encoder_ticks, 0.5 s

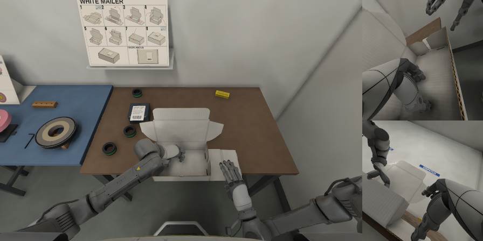R joints 26 46 -115 90 -85 -98 141, 371 -190 83, 85 24 -47, 45 13 88, 104, tips 9 -10 133, 24 107 136, 7 112 136, -11 113 132. L joints 11 23 -49 107 27 -57 -6, 461 34 18, 1 -1 -100, -50 86 -1, 59, tips 12 -11 133, 25 -85 135, 6 -89 135, -11 -89 131. Torso joints 888. Base. Head 0 52. Camera 125 -2 780, 62 0 -78, 0 -100 0
2347,2577,742,3077,1078,935,3658,104,9,-10,133,24,107,136,7,112,136,-11,113,132,2168,2313,1489,3264,2354,1397,1977,59,12,-11,133,25,-85,135,6,-89,135,-11,-89,131,888,0,0,2048,2048,2634

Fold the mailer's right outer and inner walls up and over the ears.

2240,2465,908,2820,991,913,3759,103,9,-9,133,25,112,135,7,112,136,-11,113,132,2161,2312,1487,3242,2361,1425,1963,58,12,-14,134,25,-88,136,6,-89,136,-11,-89,131,887,0,0,2048,2047,2634
